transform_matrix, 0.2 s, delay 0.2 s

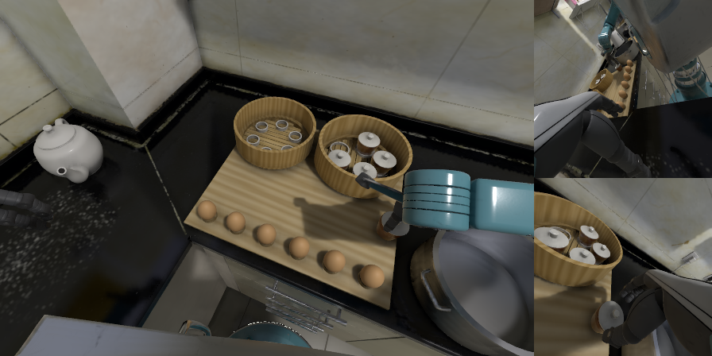R 401 -243 87, 0 0 -100, 70 -71 0, 64, tips 15 7 125, 21 86 125, 4 86 125. L 241 412 211, 1 0 -100, -37 93 0, 96, tips 15 12 123, 21 -106 124, 4 -106 125. Base. Head 6 54. Camera 148 8 534, 58 6 -81, 11 -99 0
right matrix: 0.710 0.704 0.001 0.401 0.704 -0.710 0.001 -0.243 0.001 0.000 -1.000 0.087; gripper: 0.064; thumb: 0.015 0.007 0.125; index: 0.021 0.086 0.125; middle: 0.004 0.086 0.125
left matrix: -0.931 -0.365 0.006 0.241 -0.365 0.931 -0.003 0.412 -0.004 -0.005 -1.000 0.211; gripper: 0.096; thumb: 0.015 0.012 0.123; index: 0.021 -0.106 0.124; middle: 0.004 -0.106 0.125
base: 0.000 0.000 0.000
head: 0.112 0.948

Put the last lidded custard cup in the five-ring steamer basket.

right matrix: 0.709 0.705 0.001 0.402 0.705 -0.709 0.002 -0.243 0.002 0.000 -1.000 0.056; gripper: 0.061; thumb: 0.015 0.009 0.125; index: 0.021 0.084 0.125; middle: 0.004 0.084 0.125
left matrix: -0.931 -0.365 0.005 0.241 -0.365 0.931 -0.003 0.412 -0.004 -0.005 -1.000 0.211
